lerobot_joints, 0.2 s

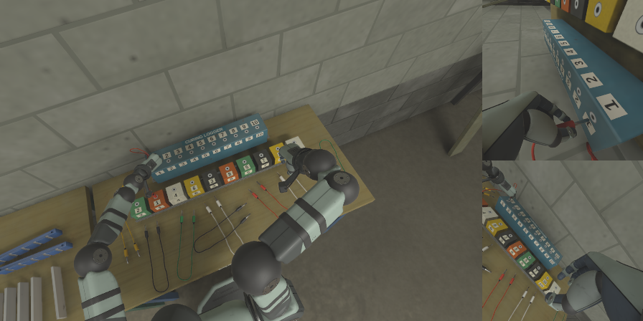R joints 165 -11 -74 100 -76 -35 2, 391 -381 1234, 0 0 -100, 100 0 0, 15, tips 13 20 104, 12 59 106, 5 36 62, -8 34 55. L joints 107 4 37 53 4 -4 -98, 759 44 960, 69 19 -69, -33 94 -7, 3, tips 11 -28 105, 13 -50 107, 6 -38 54, -8 -36 48. Torso joints 701. Base. Camera 120 -172 1915, 45 -12 -89, -38 -92 -6
{"right_j1.pos": 165.2, "right_j2.pos": -11.1, "right_j3.pos": -74.1, "right_j4.pos": 99.7, "right_j5.pos": -75.7, "right_j6.pos": -35.5, "right_j7.pos": 2.2, "right_grip.pos": 19, "right_thumb_x.pos": 12.6, "right_thumb_y.pos": 19.7, "right_thumb_z.pos": 104.2, "right_index_x.pos": 12.4, "right_index_y.pos": 59.0, "right_index_z.pos": 105.7, "right_middle_x.pos": 5.2, "right_middle_y.pos": 36.5, "right_middle_z.pos": 62.1, "right_ring_x.pos": -8.4, "right_ring_y.pos": 33.9, "right_ring_z.pos": 55.4, "left_j1.pos": 106.6, "left_j2.pos": 4.4, "left_j3.pos": 37.3, "left_j4.pos": 53.3, "left_j5.pos": 3.6, "left_j6.pos": -3.6, "left_j7.pos": -98.0, "left_grip.pos": 3, "left_thumb_x.pos": 11.1, "left_thumb_y.pos": -28.3, "left_thumb_z.pos": 104.9, "left_index_x.pos": 13.0, "left_index_y.pos": -49.8, "left_index_z.pos": 106.5, "left_middle_x.pos": 5.7, "left_middle_y.pos": -37.6, "left_middle_z.pos": 53.9, "left_ring_x.pos": -8.3, "left_ring_y.pos": -35.7, "left_ring_z.pos": 48.1, "t1.pos": 701.4, "forward.pos": 0.0, "left.pos": 0.0, "turn_left.pos": 0.0}

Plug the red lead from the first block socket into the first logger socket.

{"right_j1.pos": 165.2, "right_j2.pos": -11.1, "right_j3.pos": -74.1, "right_j4.pos": 99.7, "right_j5.pos": -75.7, "right_j6.pos": -35.5, "right_j7.pos": 2.2, "right_grip.pos": 19, "right_thumb_x.pos": 12.0, "right_thumb_y.pos": 20.0, "right_thumb_z.pos": 105.0, "right_index_x.pos": 12.2, "right_index_y.pos": 59.2, "right_index_z.pos": 105.7, "right_middle_x.pos": 5.1, "right_middle_y.pos": 36.5, "right_middle_z.pos": 62.3, "right_ring_x.pos": -8.4, "right_ring_y.pos": 33.9, "right_ring_z.pos": 55.5, "left_j1.pos": 106.1, "left_j2.pos": 4.4, "left_j3.pos": 37.1, "left_j4.pos": 53.3, "left_j5.pos": 3.3, "left_j6.pos": -3.2, "left_j7.pos": -98.1, "left_grip.pos": 0, "left_thumb_x.pos": 12.1, "left_thumb_y.pos": -38.2, "left_thumb_z.pos": 102.0, "left_index_x.pos": 14.5, "left_index_y.pos": -39.2, "left_index_z.pos": 103.3, "left_middle_x.pos": 5.7, "left_middle_y.pos": -37.6, "left_middle_z.pos": 54.0, "left_ring_x.pos": -8.2, "left_ring_y.pos": -35.7, "left_ring_z.pos": 48.1, "t1.pos": 701.4, "forward.pos": 0.0, "left.pos": 0.0, "turn_left.pos": 0.0}
